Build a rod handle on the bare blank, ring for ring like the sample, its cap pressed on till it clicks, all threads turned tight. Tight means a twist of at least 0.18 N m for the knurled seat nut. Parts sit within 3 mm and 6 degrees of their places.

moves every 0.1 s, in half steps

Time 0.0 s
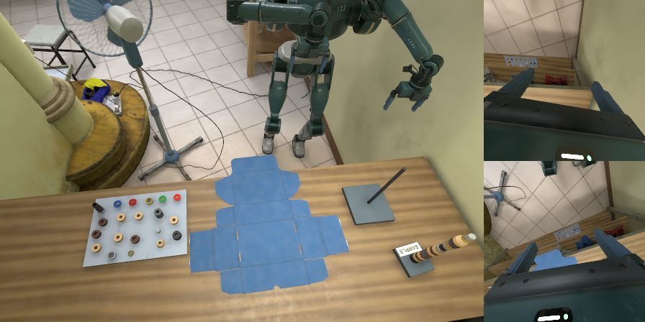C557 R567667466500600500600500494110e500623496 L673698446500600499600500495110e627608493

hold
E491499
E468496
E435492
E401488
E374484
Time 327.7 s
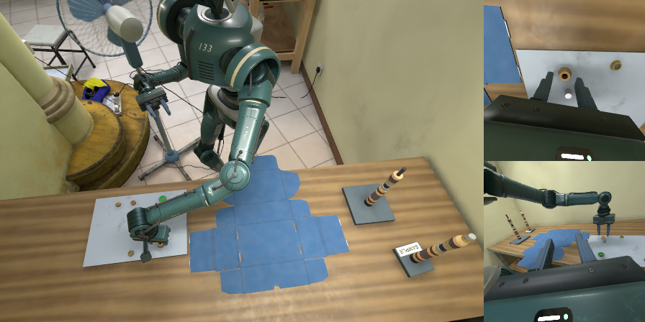C557 R430682416554501416416500446042e440706521 L431732313500600500400500508042e498663342

hold
hold
hold
L502500499
L503500498
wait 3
L499510503
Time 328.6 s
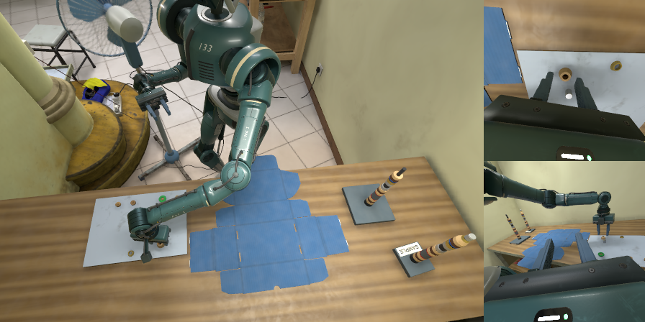C557 R430682416554501416416500446042e440706521 L431732313500600500400500508042e499663342

L497520504
L496528505
L497530504
L499524503
L500516500
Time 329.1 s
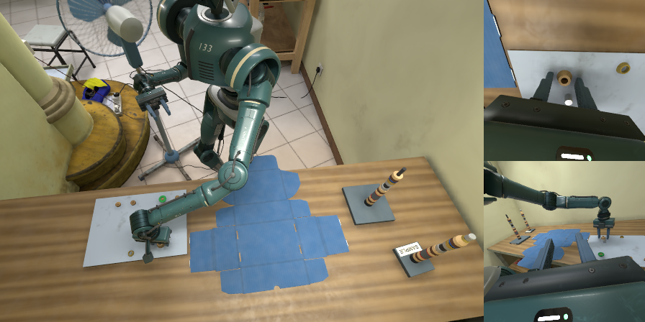C557 R430682416554501416416500446042e440706521 L431738314500600500400500508042e497666344

hold
hold
hold
L500502500500500500497
hold
L500502500500500500497
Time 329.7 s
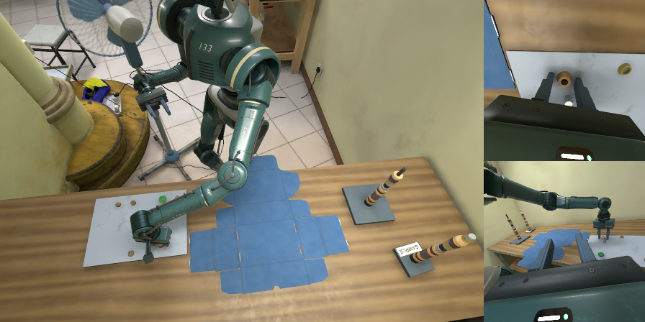C557 R430682416554501416416500446042e440706521 L431739314500600500400500508039e497666344

hold
L500502500500500500497
hold
L500502500500500500497
hold
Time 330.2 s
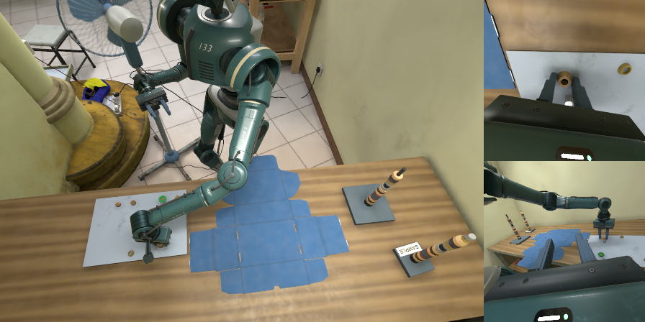C557 R430682416554501416416500446042e440706521 L431739314500600500400500509030e497666344

L499502498500500500497
hold
L500502500500500500497
hold
L502504499500492500500
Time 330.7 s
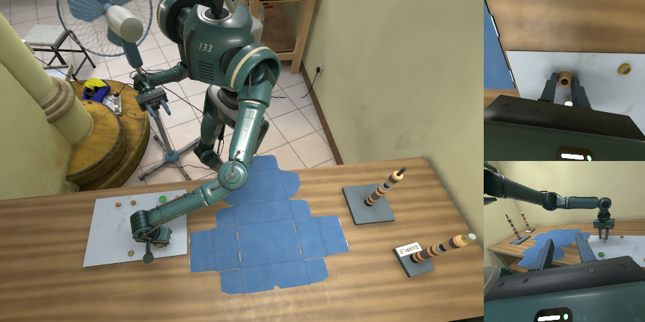C557 R430682416554501416416500446042e440706521 L430739314500600500400500508027e497666344

L500504500500476500500
L500504500500482500500
L500502500500508500500
L500502500500530500500
L500502500500538500500
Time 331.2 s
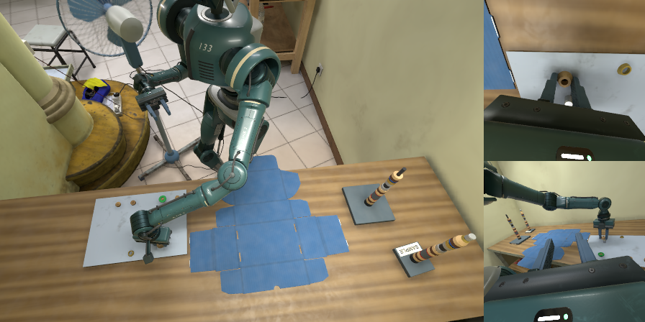C557 R430682416554501416416500446042e440706521 L431739314500600500401500512027e497666344

L500502500500522500500
L500502500500492500500
L500502500500478500500
hold
hold
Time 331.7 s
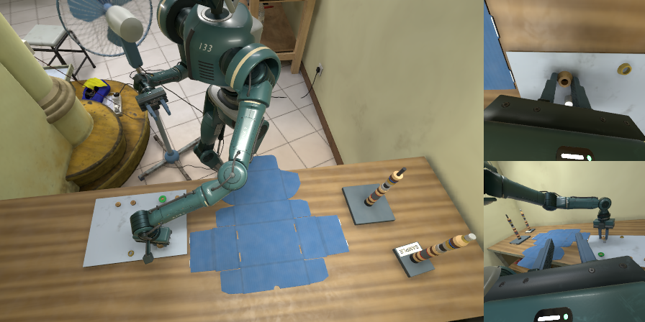C557 R430682416554501416416500446042e440706521 L431739314500600500400500509027e497666344

hold
L500486500e503488494
L500464500500498500500
L501432497498494501500
L503412501496490500500
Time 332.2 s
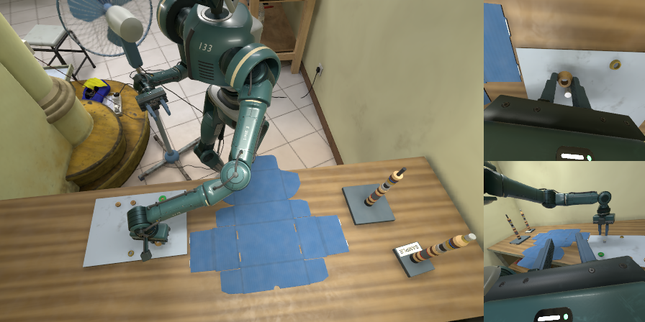C557 R430682416554501416416500446042e440706521 L431729313500600499400500506027e499663342

L507396501493486499500
L511388503493480499500
L514386504497476499500
L516388507502474499500
L518394508507476501500
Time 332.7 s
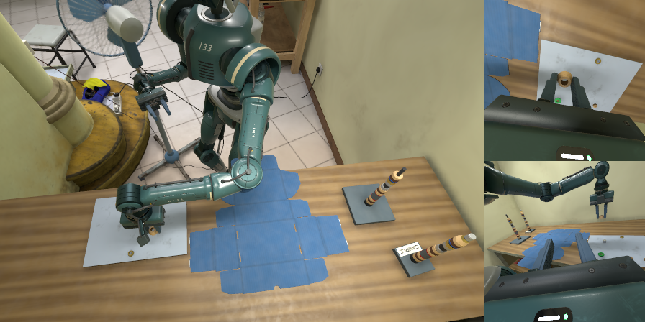C557 R430682416554500416416500446042e440706521 L434700315501600496401500487027e505653337

L518404508510480501500e514462488
L516428507507488501500
L510452506
L504476503
hold
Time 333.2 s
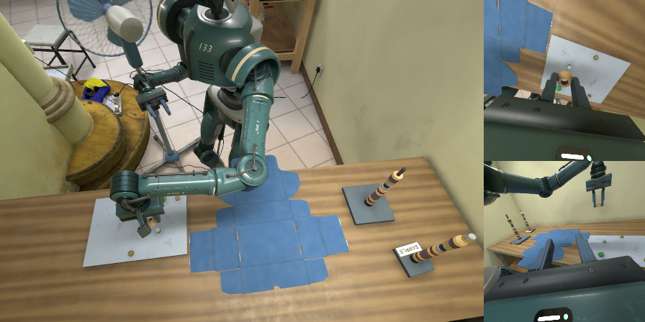C557 R430681416554500416416500446042e440706521 L437686316500600500402500480027e508647335

L500500500
hold
B499500501
B496502506
B490505516
B482508528
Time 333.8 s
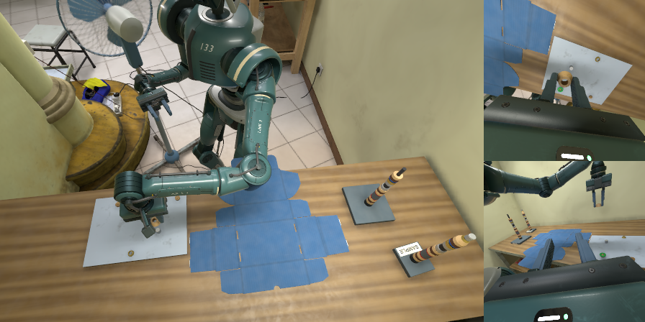C557 R432682416555500417417500445042e440706521 L441686316500600500403500478027e512647336

B474511540
B467513550
B461515559
B456517567
B452518573
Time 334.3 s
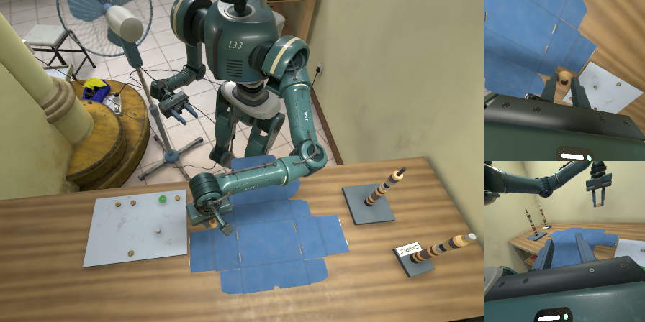C557 R461682412570501429429500430042e448706517 L489686316500600500409500460027e554647350

B450519577
B448519580
B447519581
B448519579
B450519576
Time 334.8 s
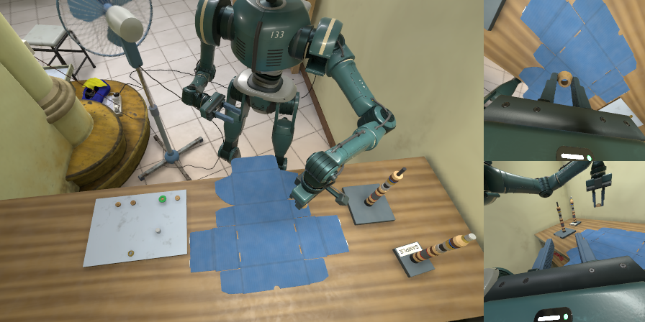C557 R504682418588501452452500412042e461706515 L558686334500600500424500435027e611647384

B454517571
B458516564
L498500500 B464514556
B470512547
B477510537
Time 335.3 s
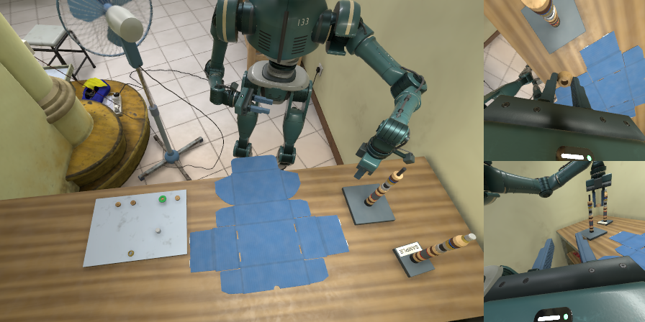C557 R534681431596501473473500404042e472706515 L606686361500600500440500420027e646647422

B484507525
B492504513
hold
hold
hold
